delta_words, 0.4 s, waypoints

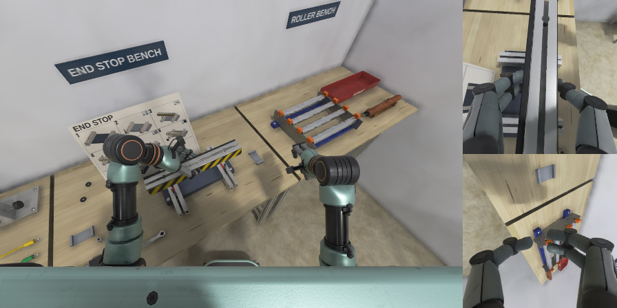R 247 536 356, 2 77 64, -31 -60 74, 20, tips 0 -19 130, 12 18 130, -12 18 131. L -127 514 324, 53 79 31, 50 1 -87, 45, tips 0 31 145, 12 -31 147, -12 -31 147. Base. Head 0 54. Camera 1572, 0 81 58, 100 0 0

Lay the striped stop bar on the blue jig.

R near 1 tipaway 0 open 1t500500500i500500500m500500500 L down 41 ccw 1 close 15t500471490i500523494m500523494 B500500500 E499500
